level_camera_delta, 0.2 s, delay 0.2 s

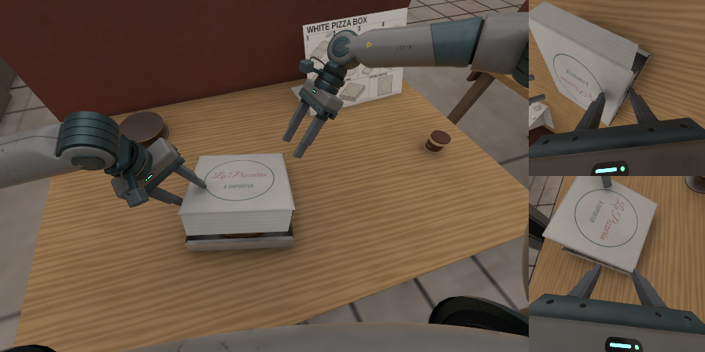R 80 500 461, -42 84 -34, -28 24 93, 74. L -180 505 308, 30 93 22, -75 38 -54, 56. Base. Head -6 54. Camera 628, 0 82 58, 100 0 0

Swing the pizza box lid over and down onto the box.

R455479417516508478523 L499524496500500500499 B500500500
